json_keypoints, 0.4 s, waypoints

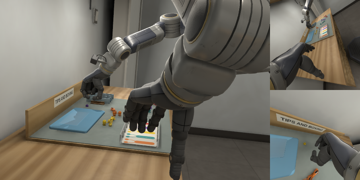R 622 -184 50, -2 4 -100, 89 -45 -4, 7, tips 17 31 106, 18 63 107, 6 43 74, -10 40 66, -22 39 59. L 349 393 146, 8 -18 -98, -40 89 -20, 96, tips 15 12 123, 21 -106 124, 4 -106 125, -13 -107 122, -28 -104 102. Base. Camera 358 780 313, 10 -97 -21, -99 -11 8
{"right": {"points": [624.8, -189.3, 170.3, 609.6, -177.8, 51.0, 633.9, -190.1, 49.9], "thumb": [17.3, 30.8, 106.2], "index": [17.8, 62.9, 107.5], "middle": [6.2, 43.2, 74.0], "ring": [-9.9, 40.2, 66.0], "little": [-21.6, 39.4, 59.4]}, "left": {"points": [339.3, 415.0, 263.1, 325.9, 444.8, 133.9, 372.5, 341.2, 157.2], "thumb": [15.1, 12.0, 123.1], "index": [21.1, -105.7, 124.2], "middle": [4.0, -106.2, 125.3], "ring": [-12.5, -106.9, 121.5], "little": [-28.1, -104.4, 102.2]}, "base": [0.0, 0.0, 0.000]}

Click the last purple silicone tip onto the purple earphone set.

{"right": {"points": [642.1, -230.5, 141.9, 633.2, -226.5, 21.5, 659.8, -233.8, 22.5], "thumb": [17.2, 30.2, 106.2], "index": [17.5, 62.4, 107.4], "middle": [6.0, 43.3, 74.5], "ring": [-9.6, 40.3, 66.0], "little": [-21.1, 39.7, 59.6]}, "left": {"points": [339.4, 414.9, 263.0, 326.0, 444.7, 133.7, 372.5, 341.1, 157.1]}}
